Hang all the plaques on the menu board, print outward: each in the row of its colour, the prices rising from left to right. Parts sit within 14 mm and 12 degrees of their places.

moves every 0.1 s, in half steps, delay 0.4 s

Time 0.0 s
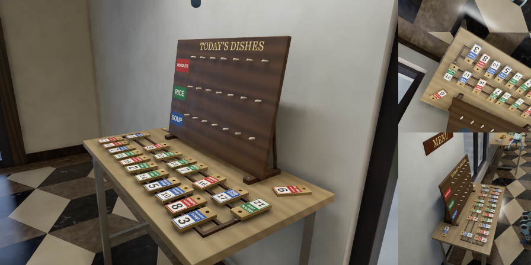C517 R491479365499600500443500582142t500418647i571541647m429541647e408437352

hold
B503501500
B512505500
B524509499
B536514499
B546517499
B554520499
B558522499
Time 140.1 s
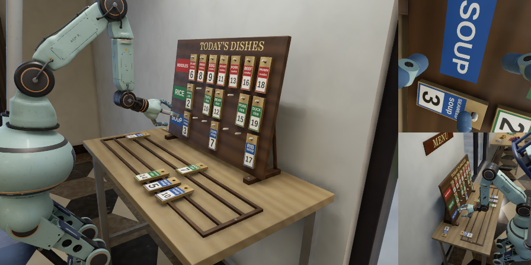C517 R469575571568545558558419495084t500450647i544525646m456524646e418461530

R480496580497520547500
R484504580494522546500
R487512576491524545500
R491518567489526541500
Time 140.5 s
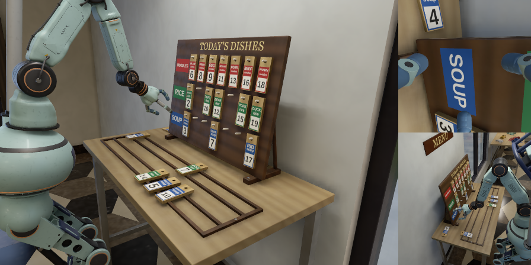C517 R461569585553565555582445485084t500450647i544525646m456524646e402449528

R494524559487526536500
R497528555485528532500
R502538557483532533500
R508548556480536532500
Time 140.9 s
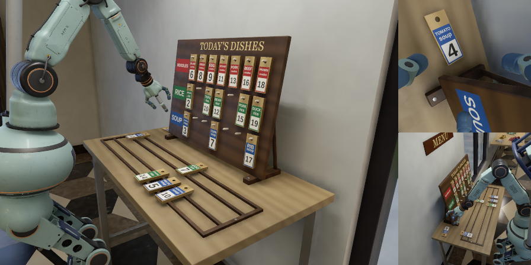C517 R457570600539580546592471473084t500450647i544525646m456524646e400450533

R512556550477536530500
R513560543478536527500
R511566535479538524500
R509566527481534521500
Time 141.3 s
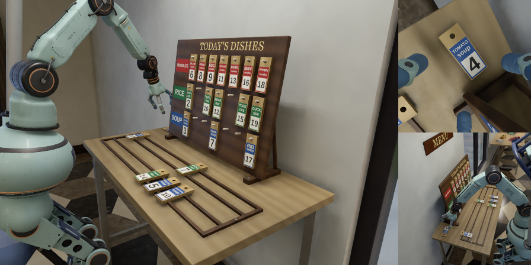C517 R456576614522593528588494453084t500450647i544525646m456525646e404460544

R505556515485524514500
R504540507490514507500
R501520502
hold
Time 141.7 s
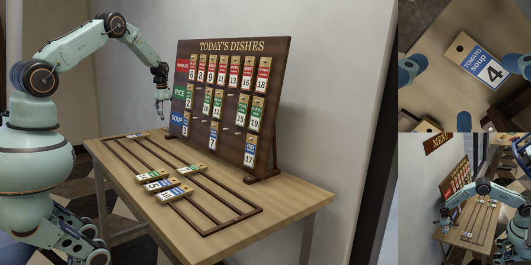C517 R458590623506600508572501430084t500450647i544525646m456525646e412481558

hold
hold
hold
R503498501
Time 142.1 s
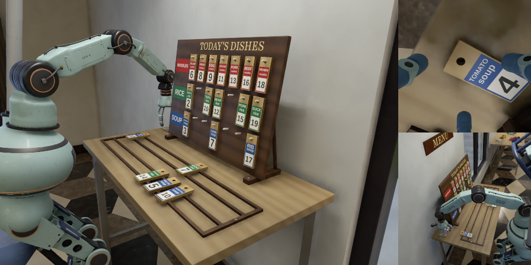C517 R459599625499600499563500422084t500450647i544525646m456525646e415494564

hold
hold
R504520503t500502500i498499500m502499500
R505538506t500512500i489494500m511494500
R505542506
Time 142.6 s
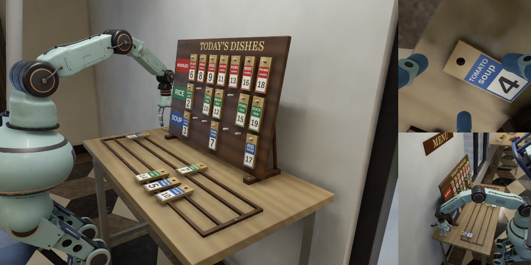C517 R459599625500600499563500422084t500450647i544525646m456525646e415494564

R503532505t500512500i490494500m511494500
R501520502t500511500i490494500m510495500
R500510500t500504499i495497499m505498499
R500504500t500504500i497498500m503498500
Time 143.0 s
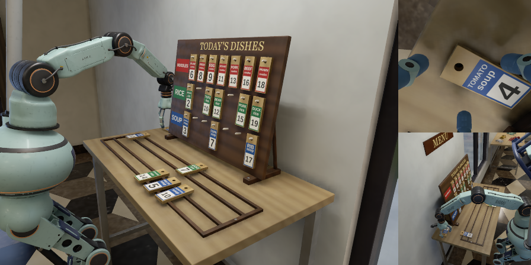C517 R459601625500600499563500422083t500451647i543525647m457524646e415498565

Rt500503499i494497499m506497499
R500502500t500510497i487493496m513493496
Rt500514495i480489492m520489492
Ri480490492m520490492
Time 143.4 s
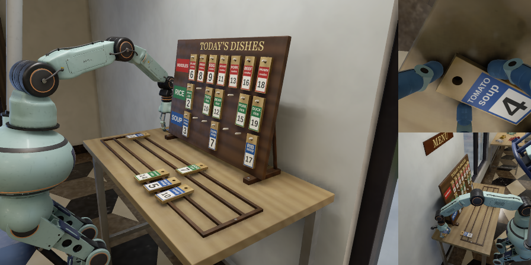C517 R460607626500600499563500422053t500467647i531517647m469517647e416502566

hold
R500496500
R496480500503500501500
R490460498506502504500i481492493
R468442489513510513500
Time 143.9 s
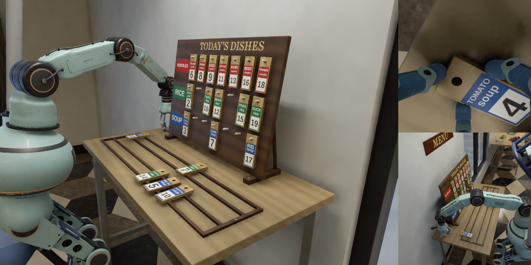C517 R460608626500600499563500422047t500471645i529515646m471515646e416502566

R446436478522518521500
R440436465525524523500
R443440453526528525500
R449444438525530528500
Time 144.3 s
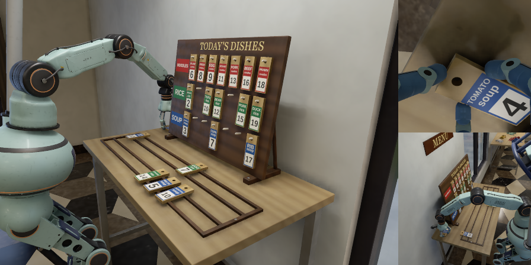C517 R459605626499600501563501422047t500471645i529515646m471515646e415497564

R458446425525530528500i480492493m520492493
R471454412527534527500
R483462399526538525500
R497472392525544523500
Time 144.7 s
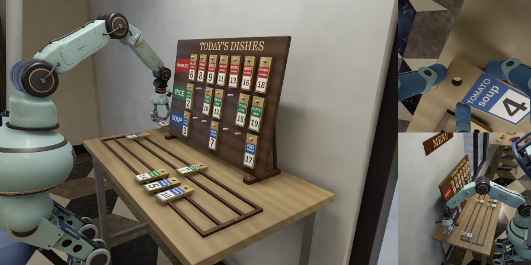C517 R446590620485597521547525415047t500471645i529515646m471515646e413476553

R511482387524548521500
R524492387524552517500
R534498389525556514500
R544500395524556508500
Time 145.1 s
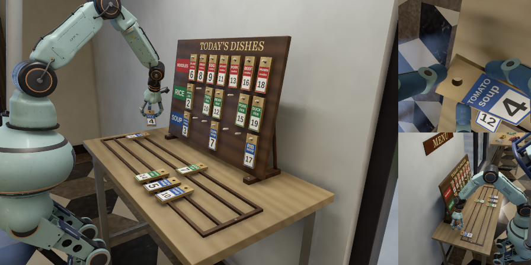C517 R439580602476586544517549414047t500471645i529515646m471515646e412460537

R551500405525556501500
R558500410525558496500
R564500418524558490500
R570498429523554484500
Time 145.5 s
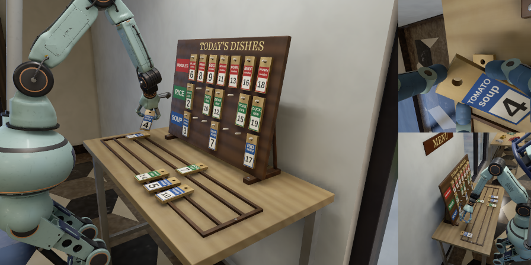C517 R443577582486575565483563424047t500471645i529515646m471515646e414454521

R574496438521550476500m521493493
R580496446518548469500
R580496455513546464500
R579496460510544457500
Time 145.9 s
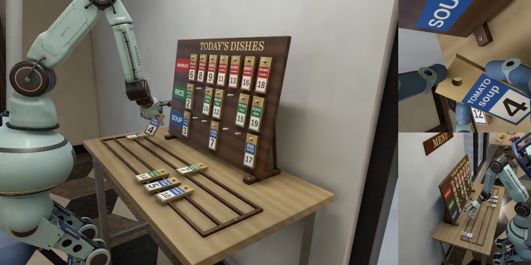C517 R455576561517560578456575451047t500471645i529515646m471515646e420456511

R575498467504540455500
R558500482502528463500
R539500498501516475500t500509497i479492492
R521500505500508487500
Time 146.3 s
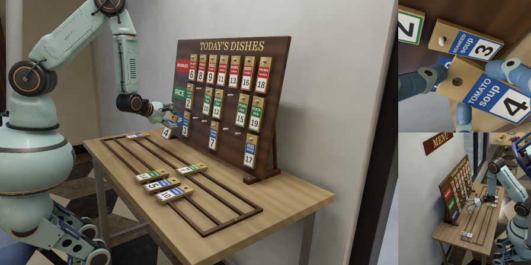C517 R473575548555542572459589480047t500472645i529515646m471516646e429464508

hold
hold
R499500503502500499500
hold
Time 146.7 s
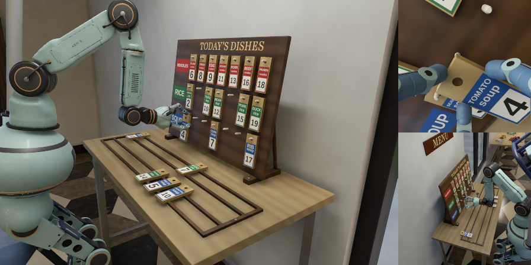C517 R489573541581519556484598490047t500472645i529516646m471516646e437475512

Ri478493492
hold
R504502503499500503500
R509502509498502505500
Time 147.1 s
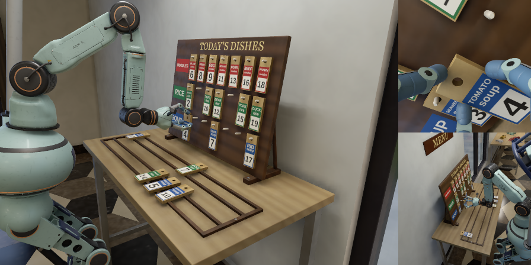C517 R489573541582517554486599490047t500472645i529516646m471516646e438476513

R518502513
R524504517498500501500
R524504517
R523504515
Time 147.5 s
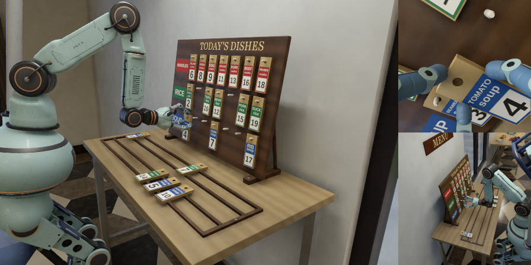C517 R490574541582518554485598490047t500472645i529516646m471516646e438476513

R521504514
R518504513
R511500508
R504500503
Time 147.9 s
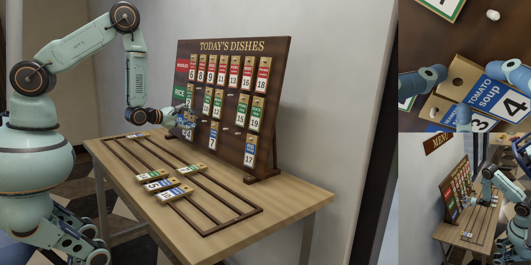C517 R494574545582520554484598489047t500472645i529516646m471516646e437476515

Rm522493492
hold
hold
hold
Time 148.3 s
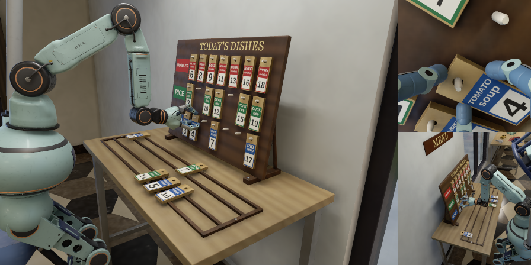C517 R498575547582520554484598489047t500472645i529516646m471516646e437477516

hold
R500502500
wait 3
R499500498t500504499i489496497m512496497
R497500499t500501500i499500500m501500500
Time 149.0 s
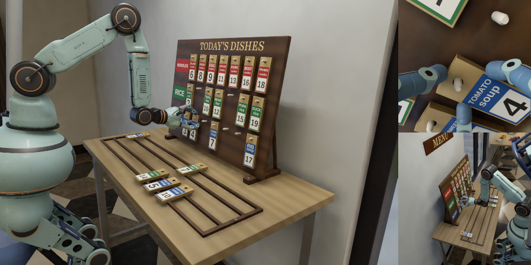C517 R498575547582520554484598489047t500472645i529516646m471516646e437477516

R496500497t500498500i502501500m498501500
R494498496t500496500i503502500m497502500
R482496487498498501500t500487500i508505500m491505500
R467494474494494501500t500480501i515509500m485510500
R453494452476480501500i511507500m489507500
R446496433457464499500i506504500m494504500
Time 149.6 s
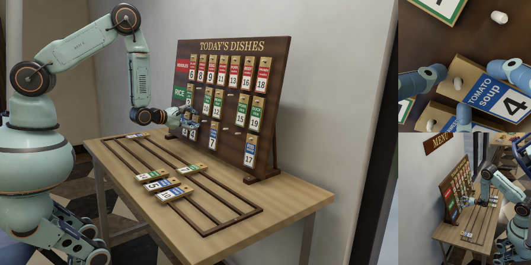C517 R498575547582520554484598489049t500471645i530517646m470517647e437477516

R446502420448454495500
R451506415445450492500
R455508415442448487500
R460508420443444484500
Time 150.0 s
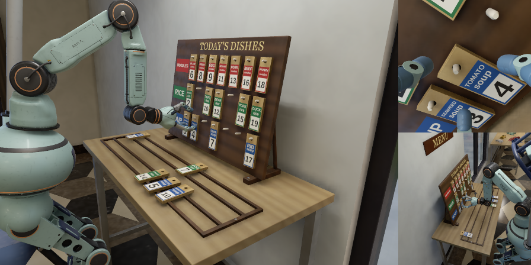C517 R492575543580523556484597484075t500456646i540522647m460523647e436473510

R465510421444442481500
R469512424443442480500
R470514428443438480500
R471514429444436481500
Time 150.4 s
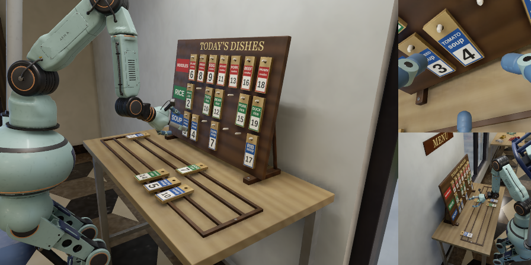C517 R479576524559546567504581441084t500450646i543525647m457525647e429462493

R475514432446436482500
R476514434446434482500
R477516436449432483500
R478516437450430485500
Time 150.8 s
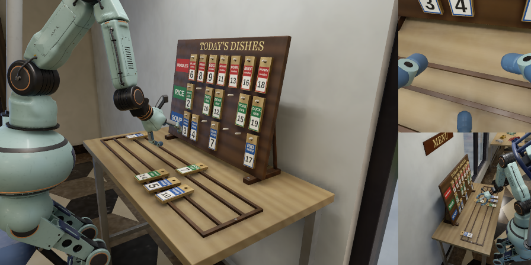C517 R472579510541564565539553424084t500450646i543525647m457525647e423456485

R478518439452430488500
R478520439453428490500
R478524439455424491500
R479528441457422495500
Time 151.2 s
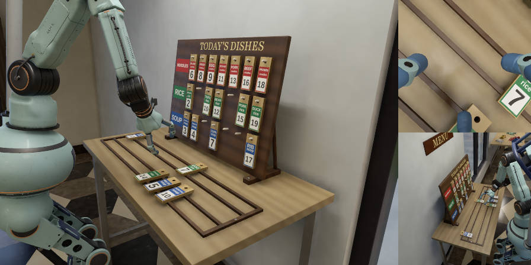C517 R465582496522583551578517439084t500450646i543525647m457525647e418453485

R479536441461418497500
R481540449464422500500
R487536466474438502500
R494528483484456504500
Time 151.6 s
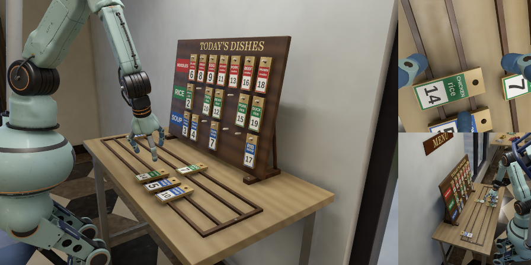C517 R459588480508596526600494493084t500450646i543525647m457525647e417452486

R499516494492478502500
hold
hold
R500500500500500500500
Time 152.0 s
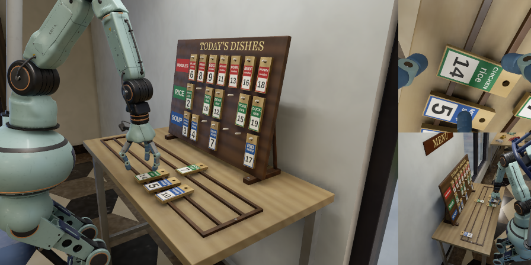C517 R455595470501600505590497543084t500450646i543525647m457525647e421455486

hold
hold
R500520500t500506500i495497500m505497500
R501538502t500512500i489494500m510494500
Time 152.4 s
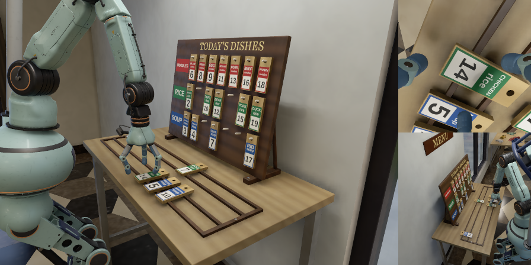C517 R454597468500600500583500555084t500450646i543525647m457525647e423456486

R503540501t500512500m510494500
R501530502500502500500t500512500i489494500m511494500
R500520500
R500510500t500504499i494497498m506497498
Rt500508498i488493496m512493496
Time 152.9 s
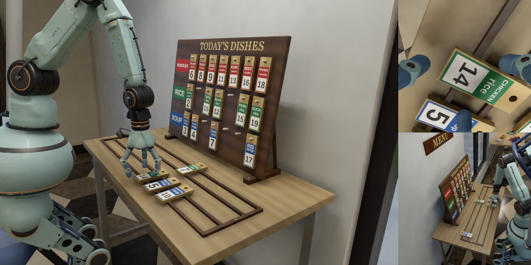C517 R454601468500600501583500555075t500455646i540523647m460523647e425459486

R500502500t500514496i481489493m518490493
Rt500514496i481490493m519490493
hold
Rt500509497i481493494m519493494
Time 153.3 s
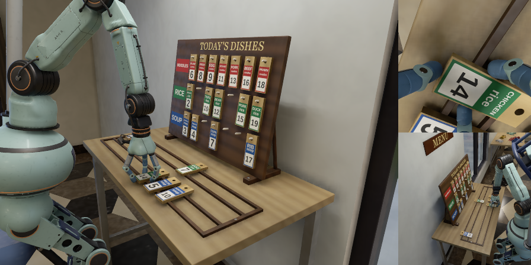C517 R454606468499600501584500555054t500466646i531518647m469518647e429462485

Ri480494493
R500496500499500498500
R503476501495498494500i480495493m520494493
R510450506489496487500m520495493
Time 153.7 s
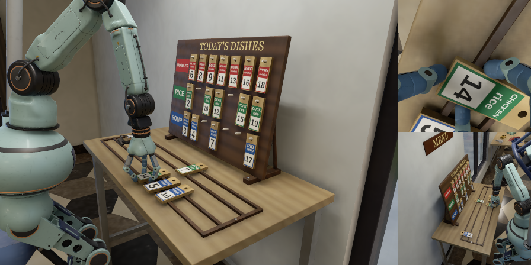C517 R454606468500600501584500554046t500472645i529514646m471514645e429463485

R530424519480494470500
R551414526475492454500m521495493
R548434525484494459500i480495493
R537460520495496471500i479495493m521495493
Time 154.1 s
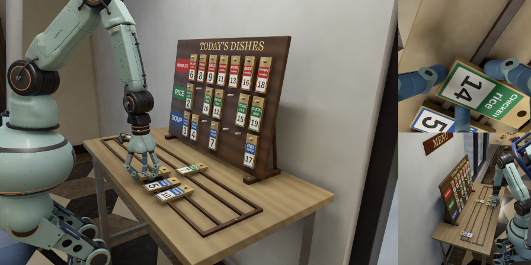C517 R455604468502600499584499555046t500472645i529514646m470514646e427461486

R532474515500496478500i479496493
R530478514503496479500t500506498
R527476513501498479500m521496493
R538470519504498473500
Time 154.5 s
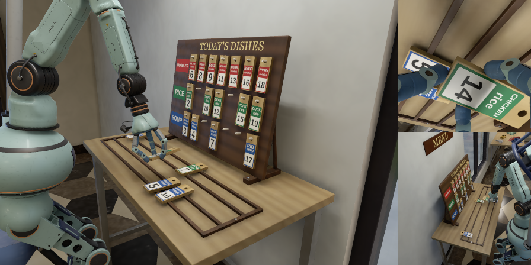C517 R465588473529594485579485560046t500472645i529514646m471515646e415450494

R561458528512498461500
R578450535520496452500t500505498i479496493m521496493
R583450537528494453500
R586452537537492454500
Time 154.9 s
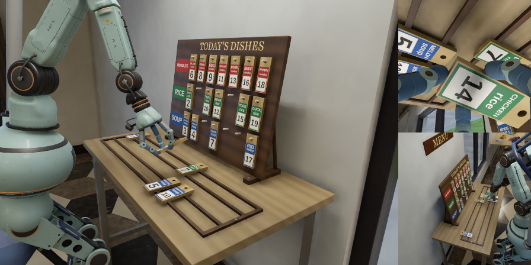C517 R471583475542590486575474561046t500473645i529515646m471515646e412448496

R585458536543490461500m521496493
R585462536547486465500i479497493
R585466536551482468500t500504499m521497493
R584472534551478472500
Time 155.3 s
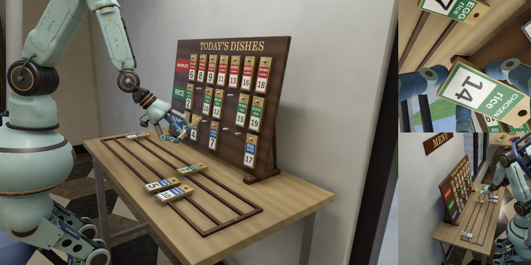C517 R489572483571570501558441556046t500473645i529515646m471515646e412448496

R582478535549474478500i478497493
R568486528543474483500
R546494520530480489500t500503499
R522500509515488495500
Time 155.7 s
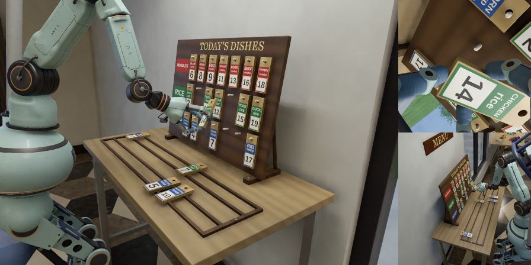C517 R508563492584545530534413535046t500473645i529515646m471516646e421455490

R508500503m522497493
hold
Rt500502499
hold
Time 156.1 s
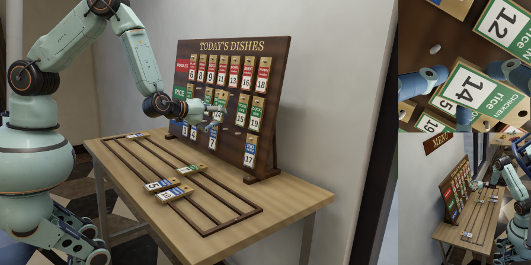C517 R521560499581525553521403514046t500473645i529516646m471516646e432467484

Ri478497492m522498493
R503500501
R509502504503500496500
R516506510504500494500
R521506514
R521504516t500501500
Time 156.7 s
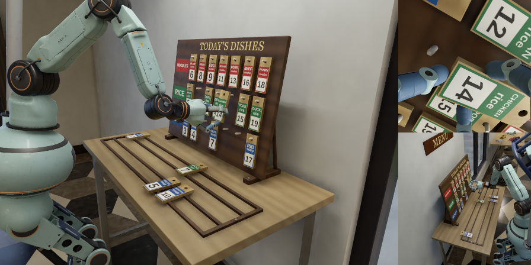C517 R521560499581524554520403513046t500473645i529516646m471516646e434468483

R521504516
R518504513
hold
R503500501
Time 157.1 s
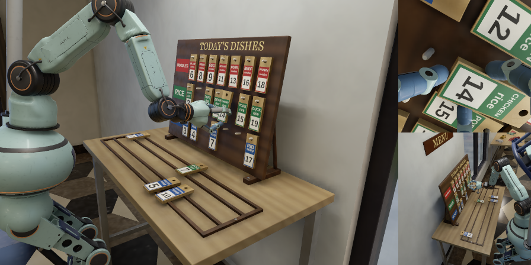C517 R525560501581521554517402512046t500473644i529516646m471516646e436471484

hold
R500500500
Ri483498495m517498495
Rt500501500i494499499m506499499
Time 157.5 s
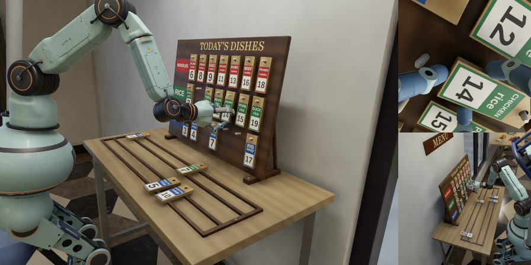C517 R528561503581521554518402512047t500472645i529516646m471516646e437472486

R497500499t500499500i501500500m499501500
R496500497t500496500i503502500m497502500
R493498495t500494500i504503500m496503500
R481496489498500501500t500481501i514510500m485509500
R469496482495504503500t500482501m487508500
R461498475478516509500i509506500m491505500
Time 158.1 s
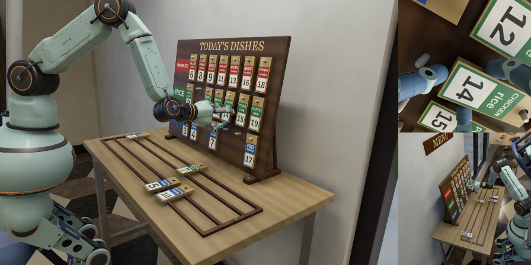C517 R528561503581521554518402512048t500472645i530516646m470517646e437472486

R454502471460526518500t500494501
R449512474452526524500
R448522472449522528500t500498500
R451532473452518533500t500499500
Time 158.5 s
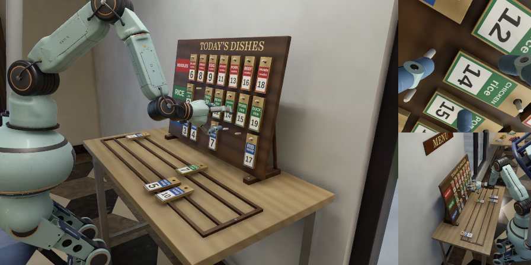C517 R523561500582525551520403515080t500454646i542524646m458524646e435470485

R453538477454516537500
R453542477458512541500
R455546478463510546500
R460550478470508551500
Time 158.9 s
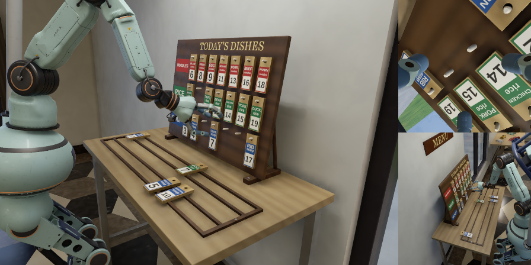C517 R513564494583549526537416539084t500451647i543525646m457525646e423456492

R462552479477506552500
R470546481487506545500
R476540488495504538500
R479536490500502536500
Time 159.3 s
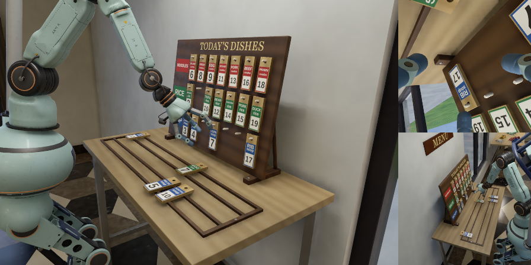C517 R501575488562578498565450557084t500450647i543525646m457525646e418452498

R482542487505502540500
R481556485508502547500
R486556489514502545500
R492542493513502531500
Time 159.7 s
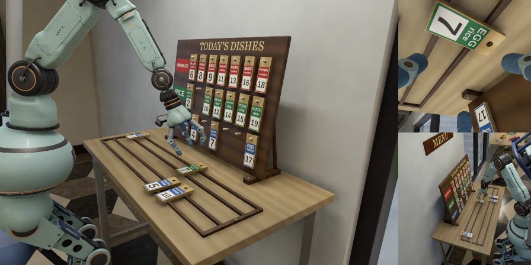C517 R494585484535593490578477558084t500450647i543525646m457525646e422455499

R496522497511500517500
hold
hold
hold
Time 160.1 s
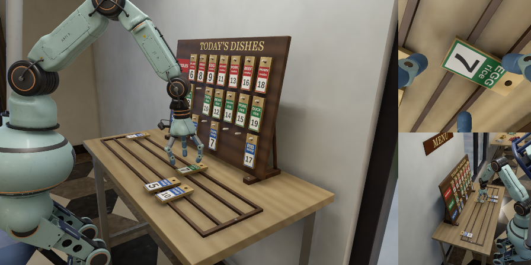C517 R490596482504600497583498556084t500450647i543525646m457525646e432465495

R500504500t500501500i499499500m501500500
R500520500t500512500i489494500m511494500
R498536501
R500538500t500512500i490494500m511494500
R500530500t500511500i490494500m510494500
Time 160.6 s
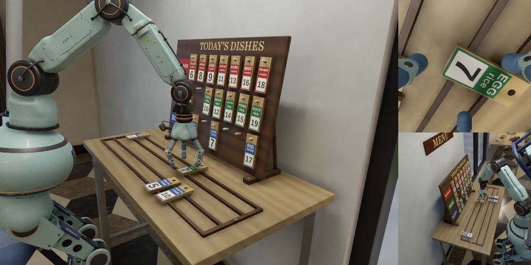C517 R489597482499600500583500556084t500450647i543525646m457525646e435469493

R500520500t500503499i497498499m503498499
R500512500t500508498i490494498m510494498
Rt500511496i484491494m515492494
Rt500514496i481490493m519490493
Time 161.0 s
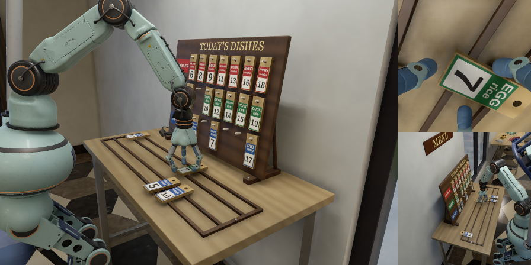C517 R489603482499600500583500556062t500461647i534520646m466520646e437472493

Ri481491493
hold
hold
R499480503497500495500
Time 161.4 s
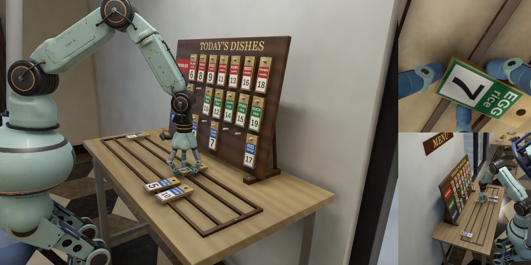C517 R489606482500600500583500556050t500469645i530516646m470515646e439474493

R496458506494500487500
R494434523491500473500
R488422544488498459500
R485420564493496450500
R485426572501494448500
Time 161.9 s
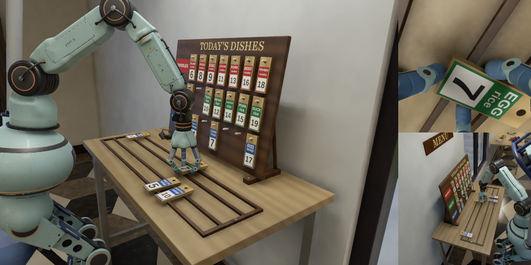C517 R489603482502600499583499556048t500470645i529515646m471515645e438473493

R488434573509494451500
R489440577515492454500
R492446582523490457500i481493494m519493494
R491448581529490459500
